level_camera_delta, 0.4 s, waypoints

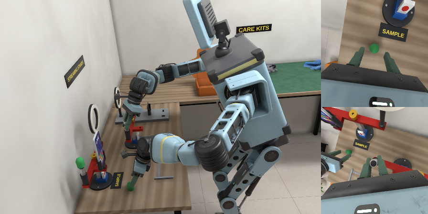R -230 683 1124, -41 89 -23, -50 0 87, 19. L -200 844 923, -45 89 1, 2 0 100, 58. Base. Camera 1703, -4 47 88, 100 9 0

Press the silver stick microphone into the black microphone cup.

R499507501501500498481 L498500499500500500500 B500500500
